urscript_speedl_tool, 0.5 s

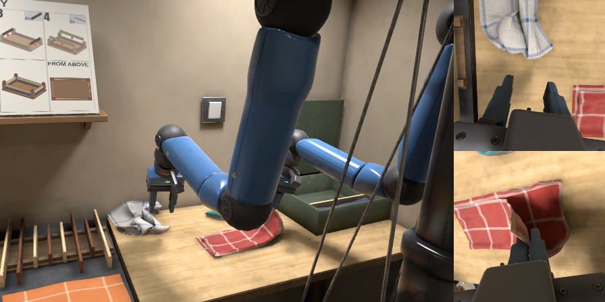R 150 468 1066, -29 95 -7, 86 29 41, 6. L -159 441 996, -14 95 27, 95 6 30, 44. Base. Camera 549, 1 26 97, 100 -5 0

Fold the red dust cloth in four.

speedl(in_tool([-0.018, 0.017, 0.085, -0.35, -0.11, 0.03]), a=5) # right
rq_move(250) # right
speedl(in_tool([0.000, 0.000, 0.000, 0.00, 0.00, 0.00]), a=5) # left
rq_move(135) # left
set_base([0.000, 0.000, 0.000])
